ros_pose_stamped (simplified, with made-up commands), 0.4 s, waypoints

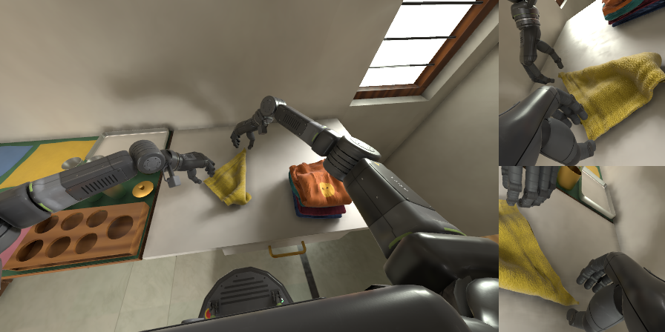R 627 -62 872, 1 2 -100, 35 94 2, 39, tips 15 20 125, 21 74 125, 4 75 125, -12 75 122, -28 77 109. L 476 102 871, 4 -8 -100, -52 85 -9, 32, tips 15 -24 125, 21 -71 125, 4 -72 126, -13 -72 122, -28 -75 109. Base. Head -8 48. Camera 90 -10 1381, 63 -9 -77, -14 -99 1
right_pose: {position: {x: 0.6268, y: -0.0624, z: 0.8721}, orientation: {x: 0.179, y: 0.984, z: 0.010, w: 0.003}}
right_gripper: {position: 0.0395}
right_thumb: {thumb_x: 0.0152, thumb_y: 0.0198, thumb_z: 0.1245}
right_index: {index_x: 0.0210, index_y: 0.0740, index_z: 0.1253}
right_middle: {middle_x: 0.0037, middle_y: 0.0746, middle_z: 0.1251}
right_ring: {ring_x: -0.0124, ring_y: 0.0749, ring_z: 0.1215}
right_little: {little_x: -0.0275, little_y: 0.0771, little_z: 0.1091}
left_pose: {position: {x: 0.4756, y: 0.1019, z: 0.8715}, orientation: {x: -0.274, y: 0.961, z: -0.042, w: 0.011}}
left_gripper: {position: 0.0325}
left_thumb: {thumb_x: 0.0150, thumb_y: -0.0240, thumb_z: 0.1245}
left_index: {index_x: 0.0209, index_y: -0.0713, index_z: 0.1254}
left_middle: {middle_x: 0.0040, middle_y: -0.0717, middle_z: 0.1255}
left_ring: {ring_x: -0.0126, ring_y: -0.0722, ring_z: 0.1219}
left_little: {little_x: -0.0281, little_y: -0.0747, little_z: 0.1091}
base: {forward: 0.0000, left: 0.0000, turn_left: 0.000}
head: {pan: -0.140, tilt: 0.837}

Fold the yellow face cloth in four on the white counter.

right_pose: {position: {x: 0.6272, y: -0.0622, z: 0.8478}, orientation: {x: 0.161, y: 0.987, z: 0.007, w: 0.004}}
right_gripper: {position: 0.0394}
right_thumb: {thumb_x: 0.0153, thumb_y: 0.0196, thumb_z: 0.1245}
right_index: {index_x: 0.0210, index_y: 0.0739, index_z: 0.1254}
right_middle: {middle_x: 0.0041, middle_y: 0.0744, middle_z: 0.1253}
right_ring: {ring_x: -0.0124, ring_y: 0.0747, ring_z: 0.1215}
right_little: {little_x: -0.0276, little_y: 0.0769, little_z: 0.1091}
left_pose: {position: {x: 0.4757, y: 0.0974, z: 0.8476}, orientation: {x: -0.315, y: 0.948, z: -0.042, w: 0.012}}
left_gripper: {position: 0.0348}
left_thumb: {thumb_x: 0.0150, thumb_y: -0.0222, thumb_z: 0.1248}
left_index: {index_x: 0.0209, index_y: -0.0719, index_z: 0.1256}
left_middle: {middle_x: 0.0040, middle_y: -0.0722, middle_z: 0.1257}
left_ring: {ring_x: -0.0127, ring_y: -0.0725, ring_z: 0.1211}
left_little: {little_x: -0.0280, little_y: -0.0745, little_z: 0.1091}
base: {forward: 0.0000, left: 0.0001, turn_left: 0.000}
